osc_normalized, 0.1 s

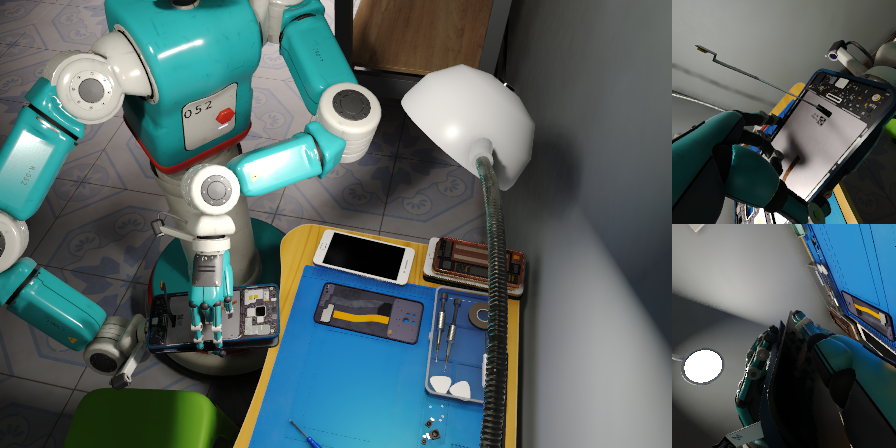R 369 -175 169, 28 37 88, 52 72 -47, 21, tips 38 68 50, 18 96 62, 3 101 67, -12 93 67, -26 82 55. L 362 -166 148, 9 -6 -99, -77 63 -10, 46, tips 11 8 77, 14 -74 80, 4 -22 60, -8 -71 80, -14 -26 39. Camera 756 -271 782, -50 39 -77, 62 79 0

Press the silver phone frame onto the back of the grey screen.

[0.000, 0.000, 0.000, 0.000, 0.000, 0.000, 0.36, 0.000, 0.000, 0.000, 0.000, 0.000, 0.000, 0.000, 0.000, 0.000, 0.000, 0.000, 0.000, 0.000, 0.000, 0.000, 0.002, -0.001, 0.026, -0.007, -0.029, 0.004, 0.04, 0.000, 0.000, 0.000, 0.000, 0.000, 0.000, 0.000, 0.000, 0.000, 0.000, 0.000, 0.000, 0.000, 0.000, 0.000]
